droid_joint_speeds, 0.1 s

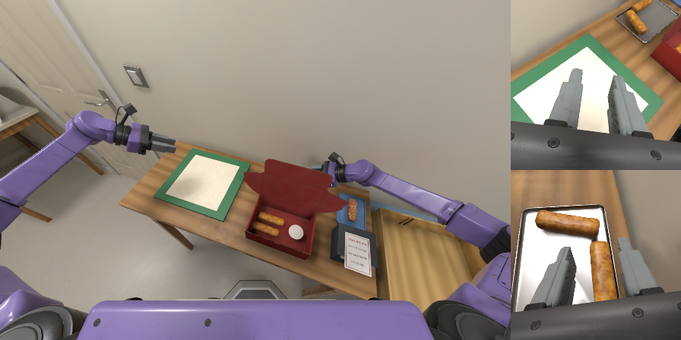R joints 67 68 91 97 125 37 -93, 559 -220 85, 38 73 -56, 92 -34 19, 47. L joints 80 74 102 89 115 75 -87, 566 295 249, 28 -77 -57, -94 -34 0, 30. Torso joints 816. Base. Head 0 52. Camera 125 0 666, 62 0 -78, 0 -100 0

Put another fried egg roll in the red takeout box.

[-0.25, -0.22, 0.08, -0.31, 0.20, -0.03, -0.35, 0.52, 0.00, 0.02, 0.00, 0.02, 0.00, -0.01, 0.01, 0.68, 0.000, 0.000, 0.000, 0.00, 0.00, 0.00]
